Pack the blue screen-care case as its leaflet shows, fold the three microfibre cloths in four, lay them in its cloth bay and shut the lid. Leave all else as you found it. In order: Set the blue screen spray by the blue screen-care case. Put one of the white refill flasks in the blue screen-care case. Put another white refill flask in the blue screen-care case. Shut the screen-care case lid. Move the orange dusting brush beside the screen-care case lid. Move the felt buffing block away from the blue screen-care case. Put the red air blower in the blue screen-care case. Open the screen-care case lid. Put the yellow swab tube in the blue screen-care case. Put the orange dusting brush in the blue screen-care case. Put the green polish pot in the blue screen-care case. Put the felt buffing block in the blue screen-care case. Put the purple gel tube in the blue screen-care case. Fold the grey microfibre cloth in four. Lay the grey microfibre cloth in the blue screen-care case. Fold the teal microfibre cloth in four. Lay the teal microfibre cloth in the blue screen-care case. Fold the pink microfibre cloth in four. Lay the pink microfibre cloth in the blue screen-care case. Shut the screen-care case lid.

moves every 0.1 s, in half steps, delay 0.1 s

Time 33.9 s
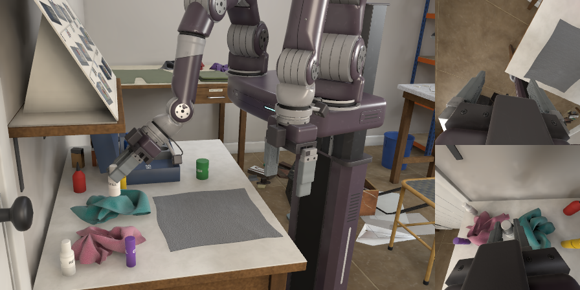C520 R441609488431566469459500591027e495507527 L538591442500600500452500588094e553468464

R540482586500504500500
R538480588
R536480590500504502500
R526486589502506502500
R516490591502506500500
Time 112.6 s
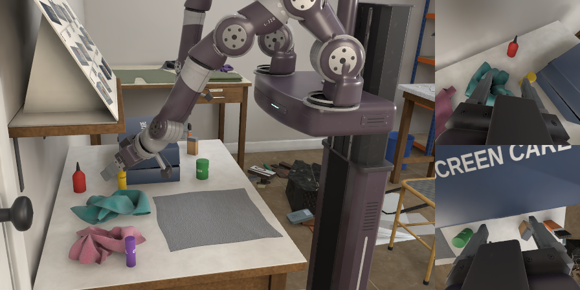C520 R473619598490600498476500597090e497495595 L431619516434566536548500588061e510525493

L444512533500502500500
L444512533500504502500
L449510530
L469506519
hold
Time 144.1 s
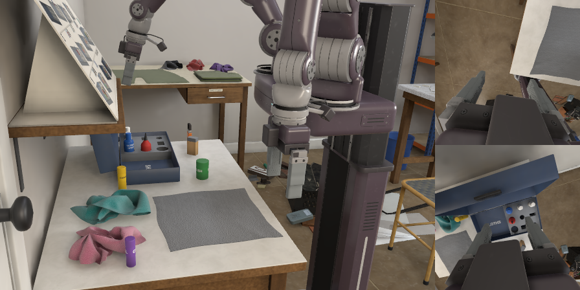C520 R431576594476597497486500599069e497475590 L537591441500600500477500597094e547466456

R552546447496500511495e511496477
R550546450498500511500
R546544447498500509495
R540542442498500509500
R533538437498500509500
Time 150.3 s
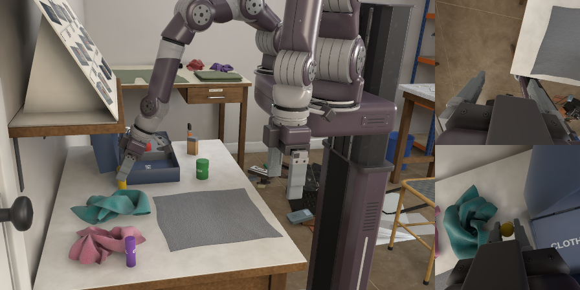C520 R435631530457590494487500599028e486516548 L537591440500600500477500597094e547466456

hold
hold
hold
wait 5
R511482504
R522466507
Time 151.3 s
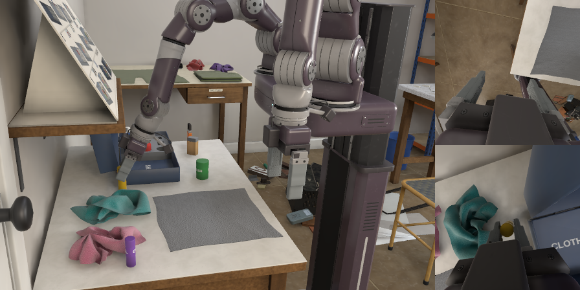C520 R436631530457590494487501599028e487516548 L537591440500600500477500597094e547466456

R527458510
R530454514
R534442523
R536430535
R540424540
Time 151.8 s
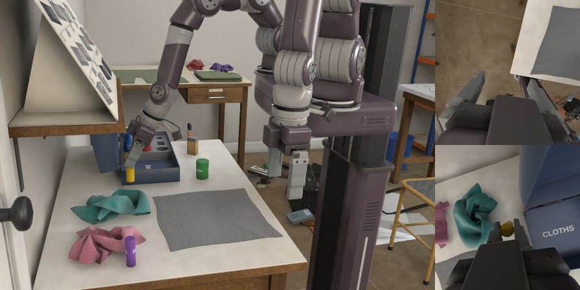C520 R442619532457590493486501599028e493504551 L537591440500600500477500597094e547466456

R538426543502500500500
R530438551502502500500
R520452561502504500500
R505472577500506500500
R491488590500508500500
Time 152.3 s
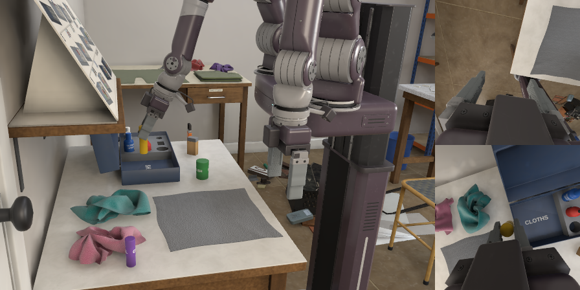C520 R450601546456590494488500599028e503486563 L537591440500600500477500597094e547466456

R485496598500510500500
R484498596502510500500
R486498595502510500500
R487498597502510500500
R485496598500510500500
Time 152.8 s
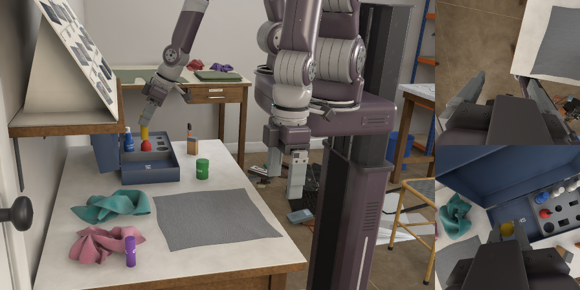C520 R446601567457590497495500600028e504487575 L537591440500600500477500597094e547466456

R485496598500512500500
R485498598502512502500
R487498597502510502500e503516542
R485498598500510500500e501516541 Le500500500
R486498595500510500500
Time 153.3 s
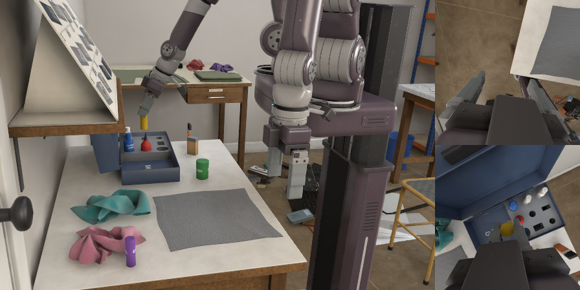C520 R442600592456590501504500600028e508492587 L537591440500600500477500597094e548466456

R487504587502510500500
R490514576502508502500
R493528551502506502500
R498540527
R500550510
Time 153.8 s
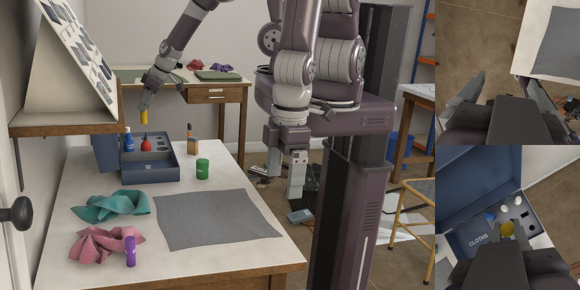C520 R439603612457590504511501599028e507499596 L537591440500600500477500597094e547466456

R500554502
R502556500
R502552500500500500500
R504532501e495528503
Re496508501
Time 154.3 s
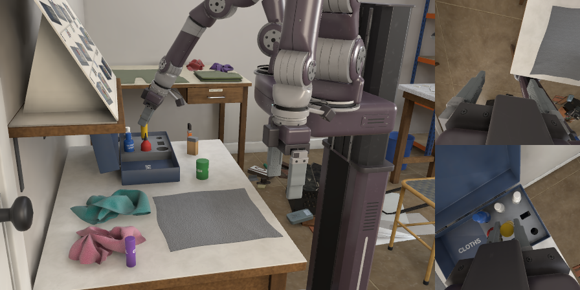C520 R438617613457590505511500599028e505511597 L537591440500600500477500597094e547466456

hold
R502498500
hold
hold
hold
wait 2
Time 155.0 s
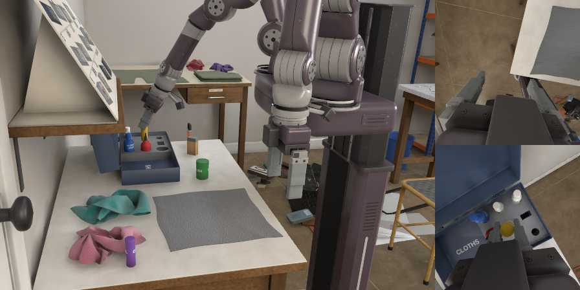C520 R438619613457590505511500599028e505512597 L537591440500600500477500597094e547466456

R502504498
R502508498
R502510498
R500508500
R502510500
R502508502
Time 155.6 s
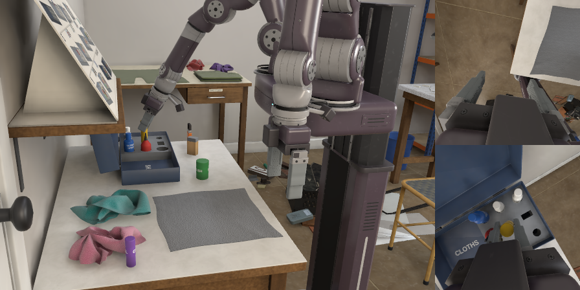C520 R438621612457590505511500599028e504514597 L537591440500600500477500597094e547466456

R502506502e494504501
R502506500e494504501
R502508500e496506501
R502506500e498506500
R502502502e498504500
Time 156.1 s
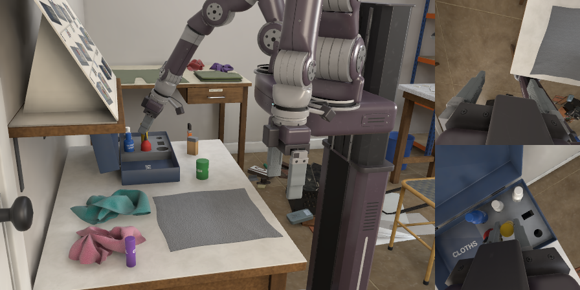C520 R438624612457590505511500599028e503516597 L537591440500600500477500597094e547466455

Re500502500
hold
hold
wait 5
R502506500
R502514500
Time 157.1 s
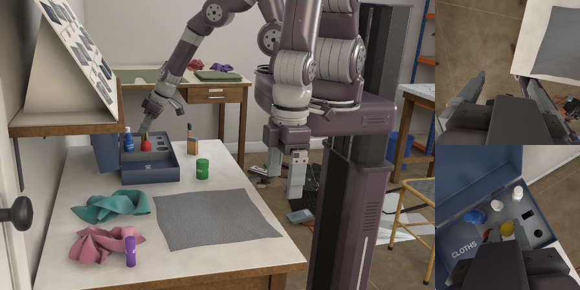C520 R438624612457590505511500599028e503516597 L537591440500600500477500597094e547466456

R502518500
R502516502
R502516502
R502514500
R502508500
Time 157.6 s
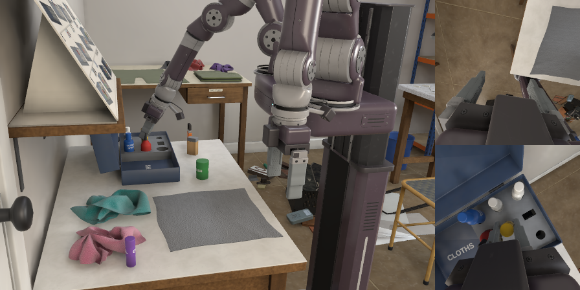C520 R438629613457590505511500599028e503521597 L537591440500600500477500597094e547466456

hold
hold
R502502500500500500510
hold
hold
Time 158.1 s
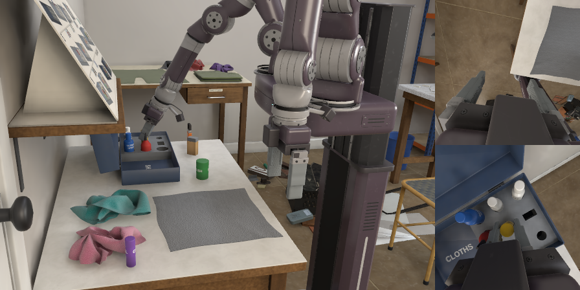C520 R439630612457590505511500599038e503522597 L537591440500600500477500597094e547466456

R500496502
hold
hold
hold
hold
R506478501499498496500
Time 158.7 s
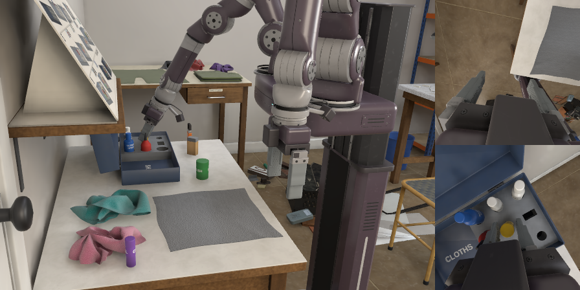C520 R438630612457590505511500599038e503522597 L537591440500600500477500597094e547466456

R512456499499498494500e481440508 Le500500502
R515444501498496492500e479426509 Le501500504
R515446501500496492503
R517448502500496492500
R521454503500496490500
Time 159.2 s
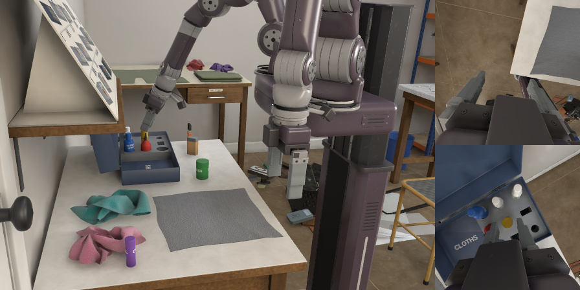C520 R441619612461592503508500600041e500509599 L537591440500600500477500597094e547466456

R534462513500492490500
R548474524499486488503
R563486535499482486500
R575494543501482485503
R580500546501482485500
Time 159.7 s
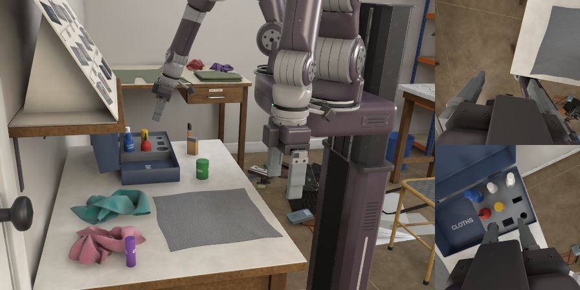C520 R452612618471596499497500600047e501497603 L537591440500600500477500597094e547466456

R582502547501480485500
R582502547501480485500
R579504544503480485503
R567510536504484489500
R553520527502490491500
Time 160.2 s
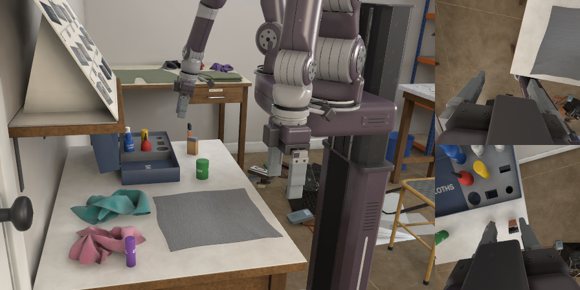C520 R472612630482598496480500598050e509494611 L537591441500600500477500597094e547466456

R538528516
R528532508
R517522504
hold
hold
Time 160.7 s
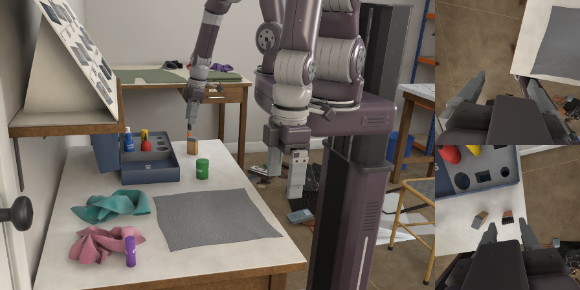C520 R480619633485599496477500597050e511499616 L537591441500600500477500597094e547466456

hold
hold
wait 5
R498514498500498500497
R496530499
R496536499500498500500
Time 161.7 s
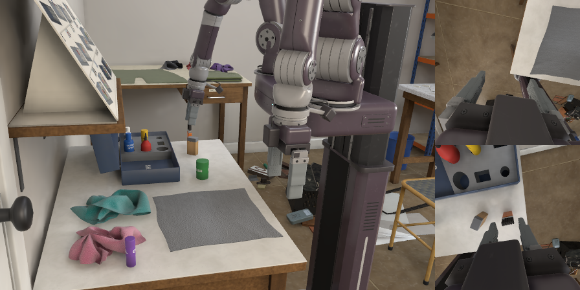C520 R480621633486599496476500597047e511500616 L537591440500600500477500597094e547466456

R498534498500498500500
R500528498
R500522500
R502520500500500500497
R502520500500500500497
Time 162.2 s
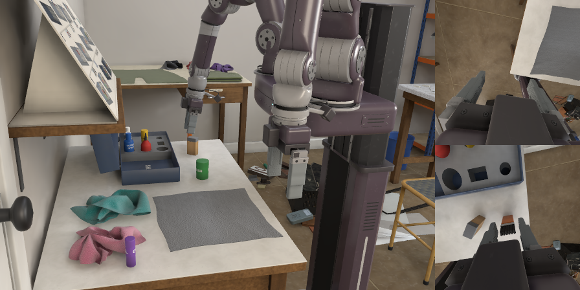C520 R479629633486599496475500597047e508507617 L537591441500600500477500597094e547466456

R500512500
hold
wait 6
R502500500
hold
hold
